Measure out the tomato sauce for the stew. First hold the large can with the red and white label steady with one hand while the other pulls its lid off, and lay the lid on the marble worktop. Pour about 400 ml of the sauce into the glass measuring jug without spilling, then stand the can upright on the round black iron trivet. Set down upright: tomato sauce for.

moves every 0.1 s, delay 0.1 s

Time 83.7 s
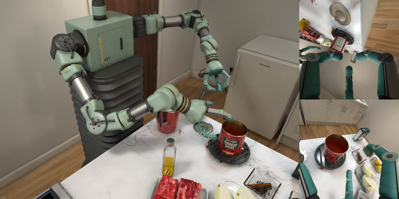C535 R567644415588547497497500400133t500388626i549528647m451528647e451649419 L584653484515564425539566565035t500526632i522488633m478487633e564598596

hold
hold
hold
hold
hold
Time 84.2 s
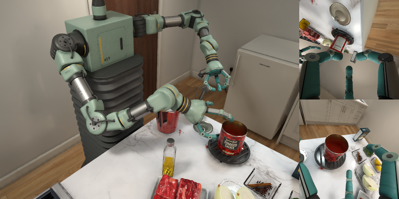C535 R567644415588547497497500400133t500388626i549528647m451528647e451649419 L584653484515564425539566565035t500526632i522488633m478487633e564598596

hold
hold
hold
R498498499
hold
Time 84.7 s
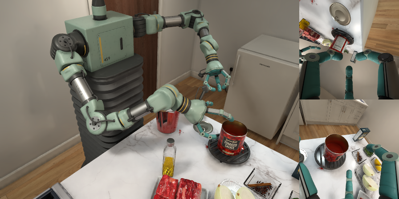C535 R567644415588547497497500400133t500388626i549528647m451528647e451649419 L584653484515564425539566565035t500526632i522488633m478487633e564598596

hold
hold
hold
hold
hold
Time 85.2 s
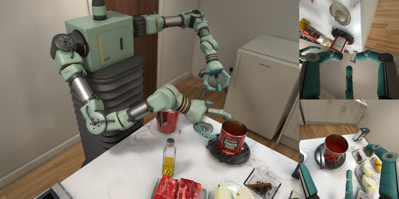C535 R567644415588547497497500400133t500388626i549528647m451528647e451649419 L584653484515564425539566565035t500526632i522488633m478487633e564598596

done
